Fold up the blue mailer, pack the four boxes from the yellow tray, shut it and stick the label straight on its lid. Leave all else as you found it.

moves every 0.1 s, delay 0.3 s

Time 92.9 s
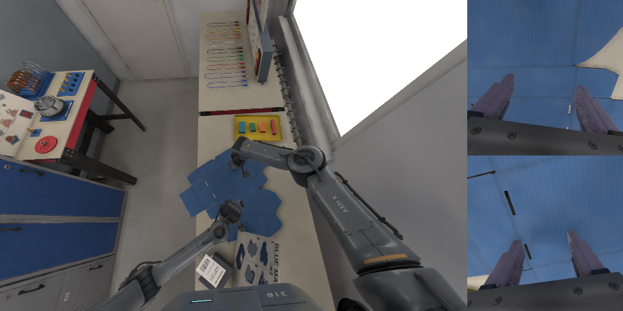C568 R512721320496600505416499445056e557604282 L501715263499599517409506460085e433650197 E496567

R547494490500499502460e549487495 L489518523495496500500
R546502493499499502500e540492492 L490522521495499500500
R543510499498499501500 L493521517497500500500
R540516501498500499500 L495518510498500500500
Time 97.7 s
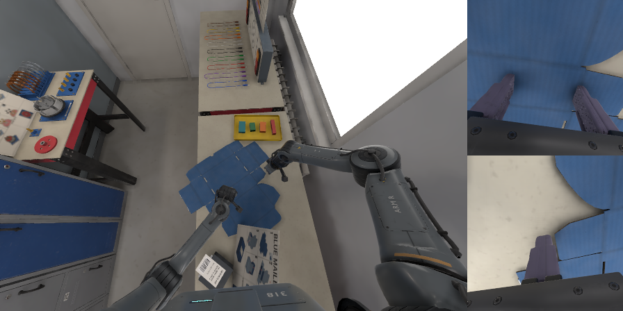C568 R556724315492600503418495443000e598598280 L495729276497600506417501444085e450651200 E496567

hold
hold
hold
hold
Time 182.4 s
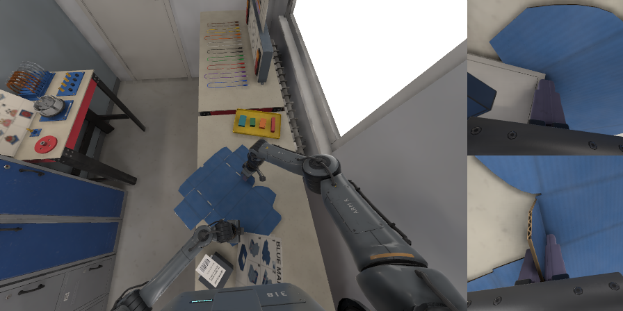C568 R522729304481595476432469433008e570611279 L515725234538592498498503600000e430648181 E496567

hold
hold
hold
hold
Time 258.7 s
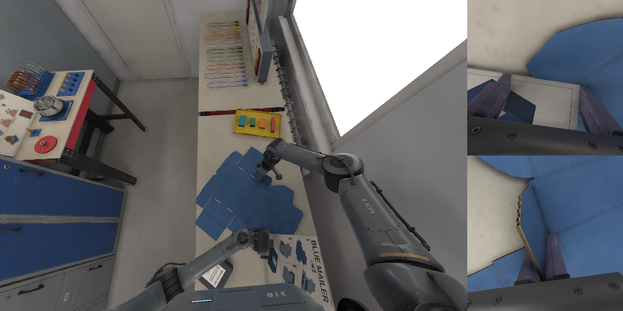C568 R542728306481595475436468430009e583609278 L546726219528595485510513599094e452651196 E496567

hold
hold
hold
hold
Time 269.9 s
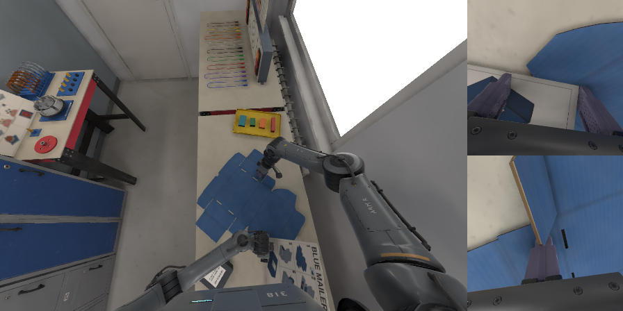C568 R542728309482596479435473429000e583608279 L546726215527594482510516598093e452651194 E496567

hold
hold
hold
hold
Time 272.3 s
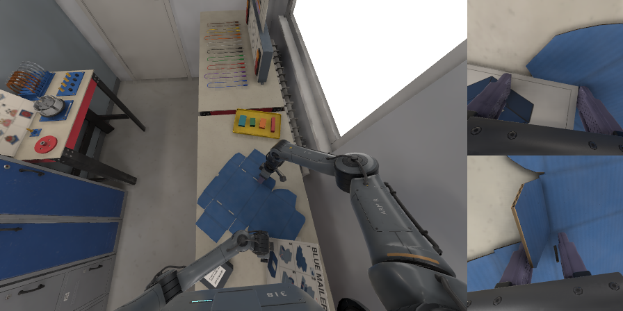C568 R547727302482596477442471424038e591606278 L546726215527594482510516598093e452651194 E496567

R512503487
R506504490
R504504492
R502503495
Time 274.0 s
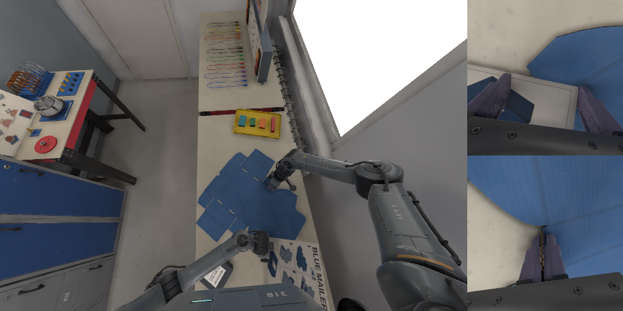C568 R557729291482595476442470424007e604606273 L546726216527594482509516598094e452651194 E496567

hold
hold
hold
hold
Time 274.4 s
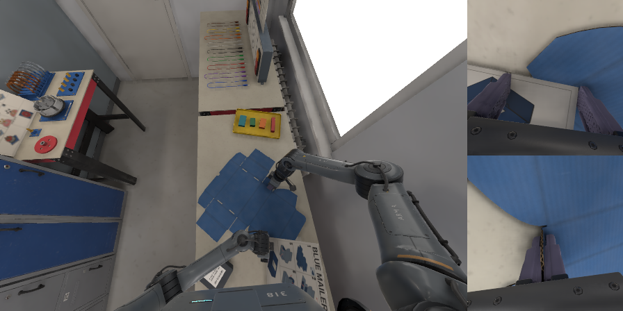C568 R557729291482596476442470424007e604606273 L546726216528594482510516598094e452651194 E496567

hold
hold
hold
Re499497502
Re496493506
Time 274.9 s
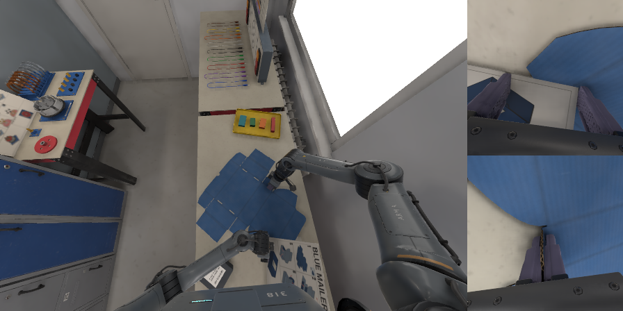C568 R557729291482596476442470424007e604606273 L546726216527594482509516598094e452651194 E496567

Re494489509
Re493488511
Re492487511
Re490487511
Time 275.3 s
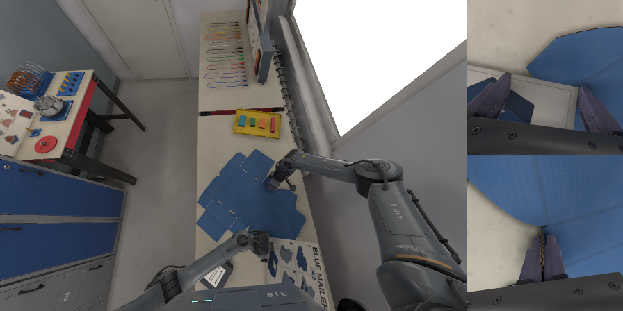C568 R557729291482596476442470424007e603605274 L546726216528594482509516598094e452651194 E496567

Re490488510
hold
hold
hold
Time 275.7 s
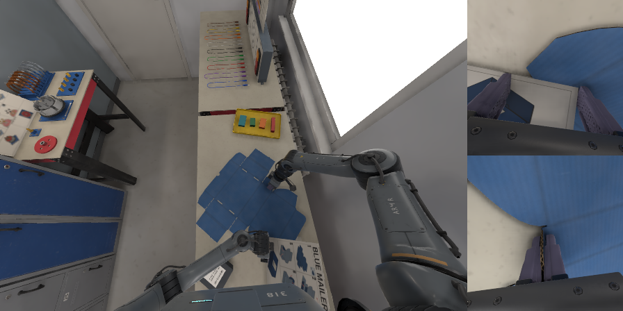C568 R557729291482595476442470424007e600599278 L546726216528594482509516598094e452651194 E496567

hold
hold
L498500500502506500500
L497500502505511500500
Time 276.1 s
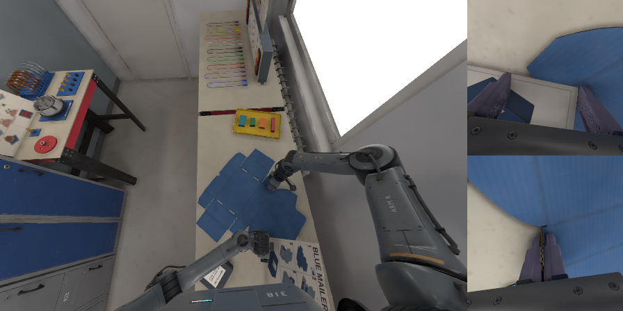C568 R557728291482595476442470424007e598597280 L546726216527595482509516598094e452651194 E496567

L498500502504509500500
L499500501
hold
hold
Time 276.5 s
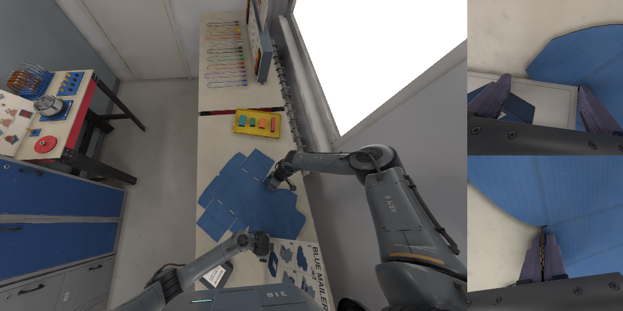C568 R557728292482596476442470424007e598597280 L545726216526595484517512598093e451651196 E496567

hold
hold
hold
hold
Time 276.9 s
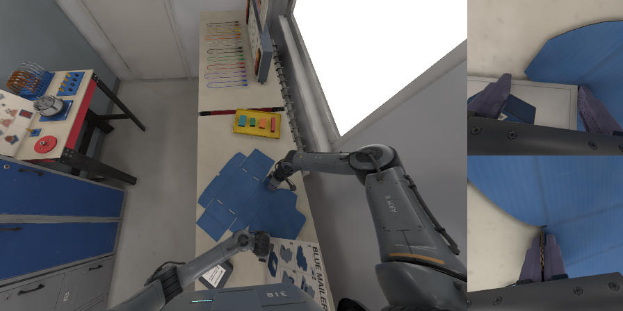C568 R557728292482596476442470424007e598597280 L545726216525595484521511597093e451651197 E496567

L499500497
L499500494
Re503503497 L499501492499500500500
R500500501 L499502490
Re503503497 L498502489
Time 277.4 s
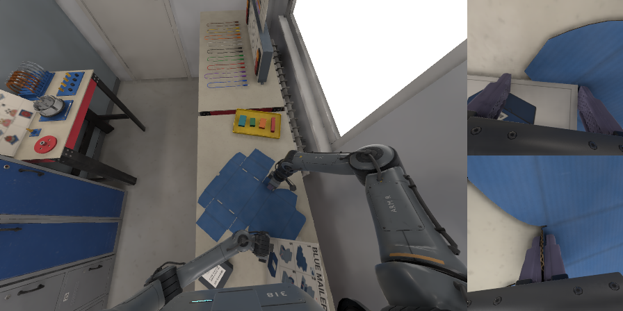C568 R557728291482595476442470424007e598597280 L545725216526595484520511597094e451651197 E496567

L498502488
R501499506e504502497 L498501487498501501500
Re504503497 L498501486
L498501484498502500500
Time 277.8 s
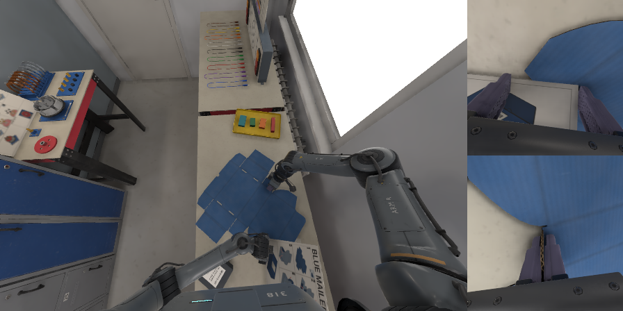C567 R550730291482595475442469425007e592601280 L537727216526595485519511598094e443652198 E496567

Re503501498 L498501484497502500500
R502498512 L498502482
Re504500498 L497502480
L497502480
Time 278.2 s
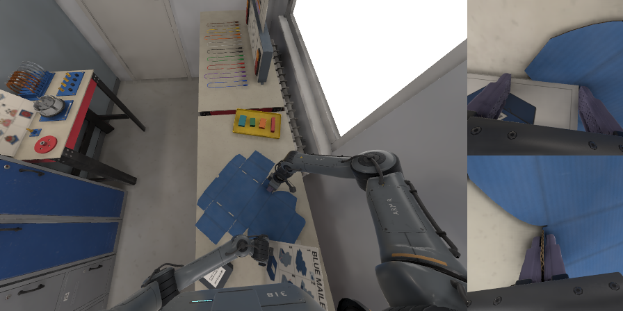C568 R556729288482594473442467425007e600601277 L545726212526595485518511598094e449651196 E496567

L497502480496503501500
L497502481
hold
hold
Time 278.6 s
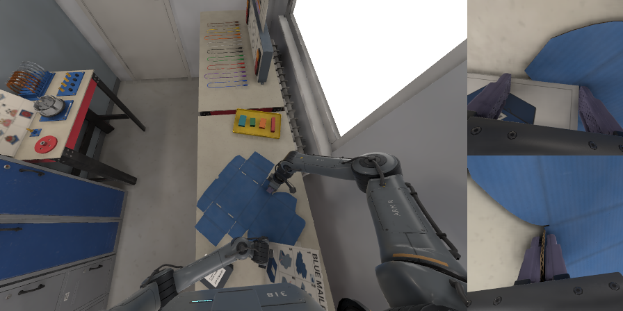C568 R556729287481594472442466426009e601602276 L544726210526595485518511598094e448651195 E496567

hold
hold
hold
hold
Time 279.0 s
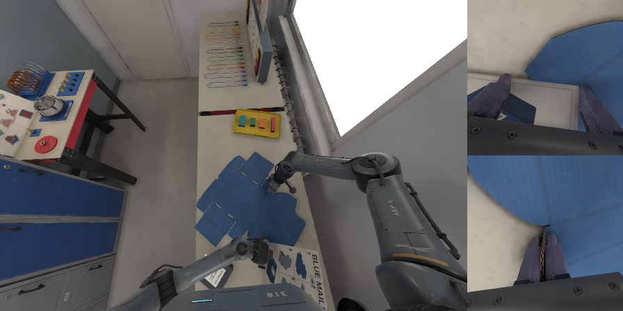C568 R556729287481594472443466426010e601602276 L544726210526595485518511598094e448651195 E496567

hold
hold
hold
hold
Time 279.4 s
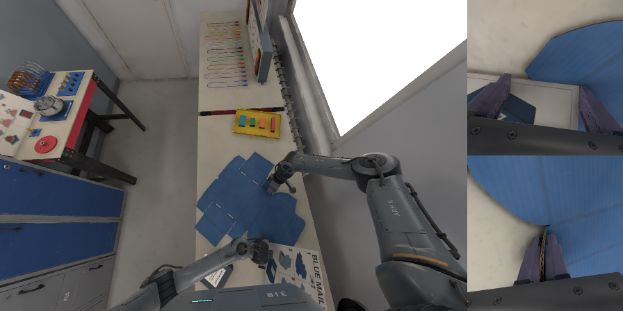C568 R556729287481594471443466426010e601602276 L544726210526595485518511598094e448651195 E496567

hold
hold
hold
hold
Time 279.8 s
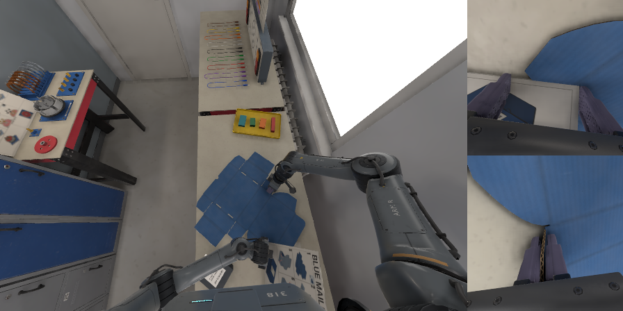C568 R556729287481594471442466426010e601602276 L544726210526595485518511598094e448651195 E496567

hold
hold
hold
hold
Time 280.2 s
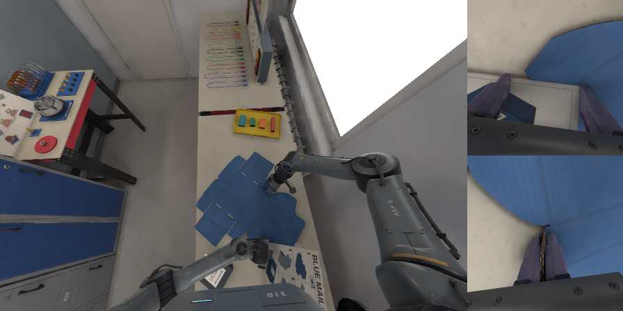C568 R556729287481594472442466426010e601602276 L544726210526595485518511598094e448651195 E496567

hold
hold
hold
hold
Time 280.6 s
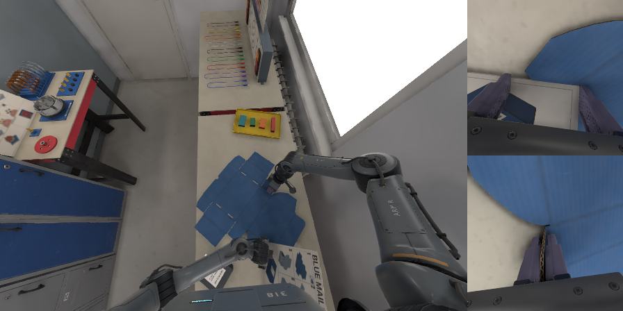C568 R556729287481594471442466426010e601602276 L544726210526595485518511598094e448651195 E496567

hold
hold
hold
hold
hold
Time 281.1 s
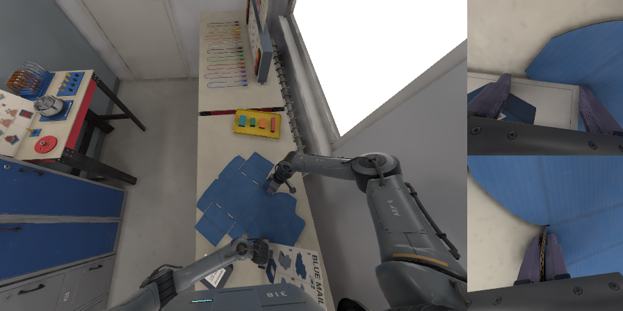C568 R556729287481594472442466426010e601602276 L544726210526595485518511598094e448651195 E496567

hold
hold
hold
R504498519
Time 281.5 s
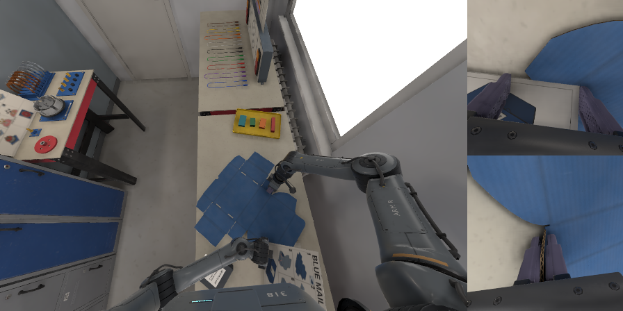C568 R556729287481594472442466426010e601602276 L544726210526595485518511598094e448651195 E496567

hold
hold
hold
hold
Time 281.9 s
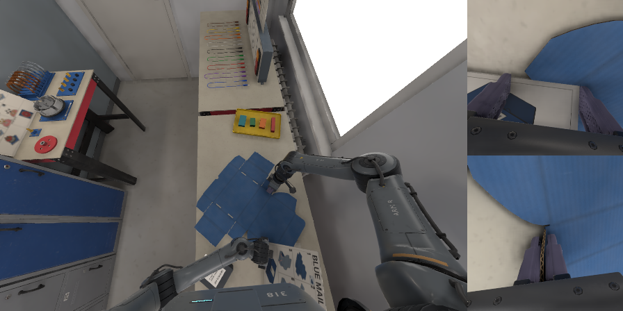C568 R556729287481594472442466426010e601602276 L544726210526595485518511598094e448651195 E496567

hold
hold
hold
hold
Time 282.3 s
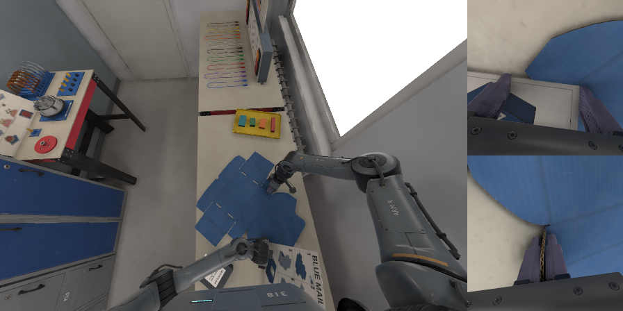C568 R556729287481594471442466426010e601602276 L544726210526595485519511598094e448651195 E496567

hold
hold
hold
L498501482
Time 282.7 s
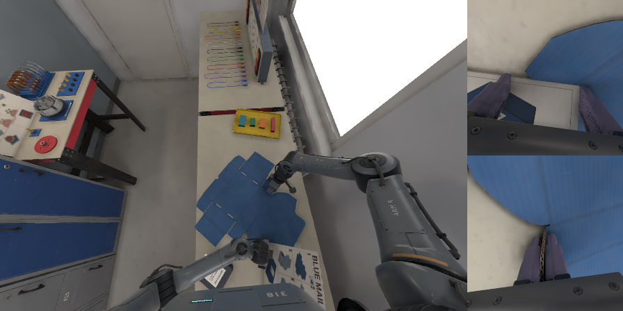C568 R556729287481594471442466426010e601602276 L544726210526595485519511598094e448651195 E496567

L497501480496501501500
L497501479
L496501479495501501500
hold
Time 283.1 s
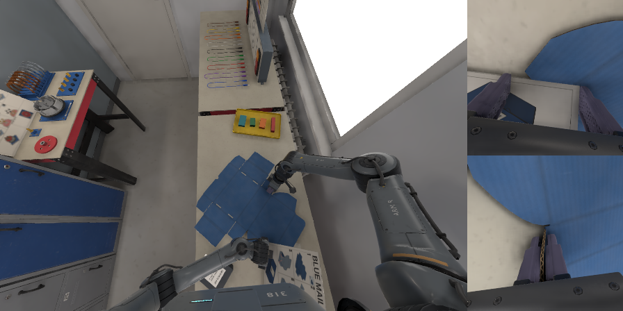C568 R556729287481594471443466426010e601602276 L544726210526595485519511598094e448651195 E496567

L496501480496501502500
hold
hold
hold
hold
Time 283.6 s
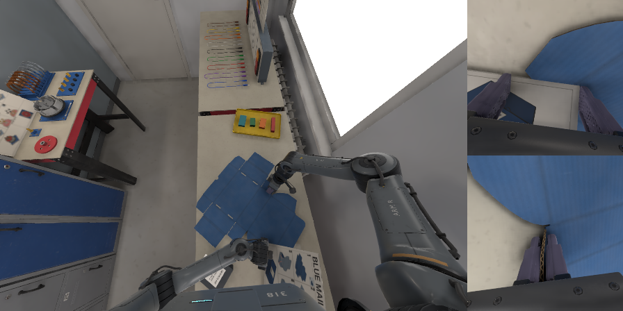C568 R556729286481594470443465426010e601602276 L544726209527595484518511598094e447651194 E496567

hold
hold
hold
hold
hold
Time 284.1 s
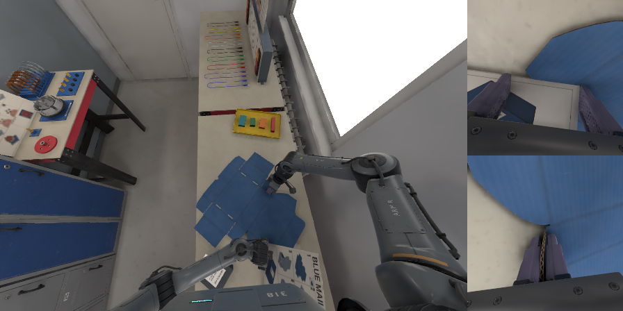C568 R556729286481594470443465426010e601602276 L544726209527595484518512598094e447651194 E496567

hold
hold
hold
hold
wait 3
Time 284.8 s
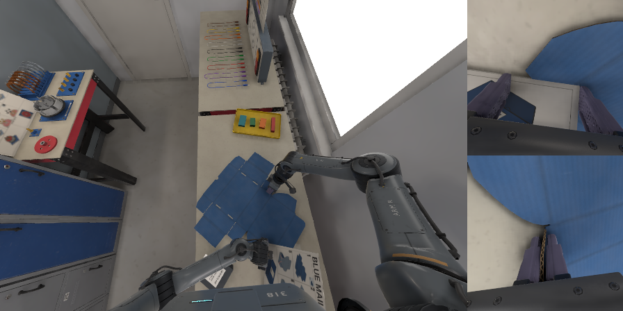C568 R556729286481594470443465426010e601602276 L544726209526595484518512598094e447651194 E496567

hold
hold
hold
hold
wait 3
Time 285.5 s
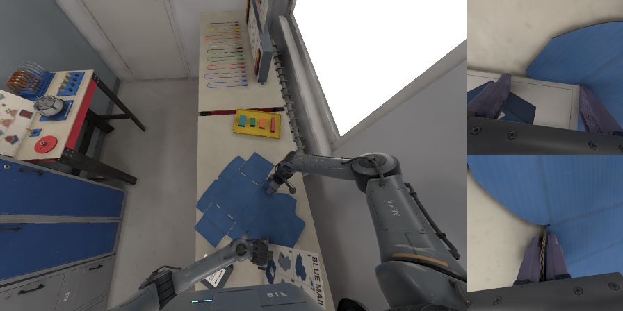C568 R556729286481594470443465426010e601602276 L544726209526595484518511598094e447651194 E496567

hold
hold
hold
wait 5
L497501479496501501500
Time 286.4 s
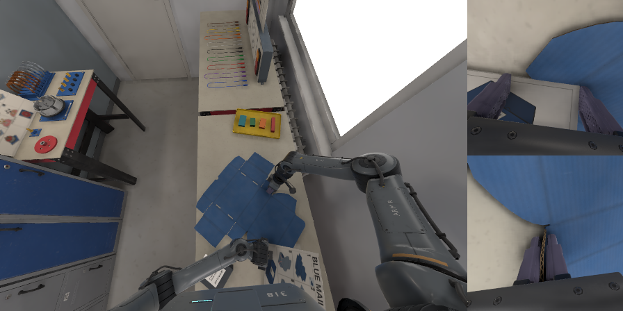C568 R556729286481594470443465426010e601602276 L544726209527595484517511598094e447651194 E496567

R505499522 L496501478496500501500
hold
hold
hold
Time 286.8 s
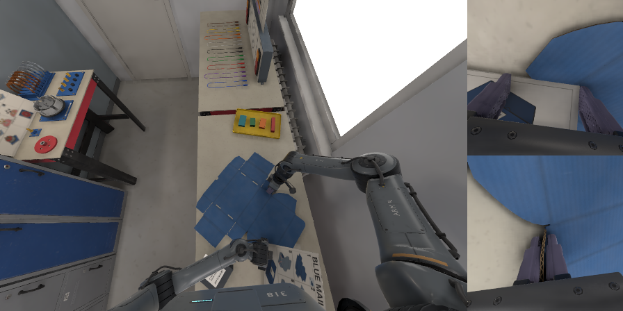C568 R556729286481594470443465426011e601602276 L544726209527595484517511598094e447651194 E496567

hold
hold
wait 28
L496501479
R505499523 L496501478
